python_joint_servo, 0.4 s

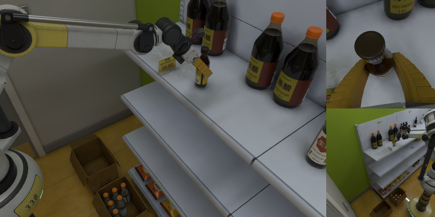R joints -37 41 107 0 51 0, 700 503 1334, 50 38 -78, 60 -80 0, 49. Torso joints 353. Camera 697 -390 1946, -13 72 -68, 98 18 0
arm.servo_j([-0.644, 0.711, 1.861, 0.002, 0.891, -0.005])
arm.gripper.move(0.049)
torso.move(0.353)

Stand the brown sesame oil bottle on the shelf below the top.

arm.servo_j([-0.644, 0.684, 1.847, 0.001, 0.890, -0.005])
arm.gripper.move(0.039)
